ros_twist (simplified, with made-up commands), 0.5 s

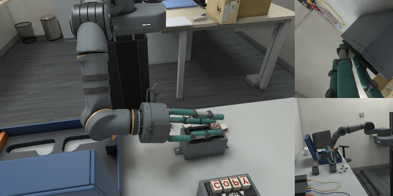R 648 221 92, 0 98 -20, -1 -20 -98, 37. Camera 1015 14 490, -79 7 -61, 13 99 -5

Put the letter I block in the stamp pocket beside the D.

twist: {linear: {x: -0.003, y: 0.006, z: 0.061}, angular: {x: -0.09, y: 0.08, z: -0.02}}
gripper: {position: 0.038}
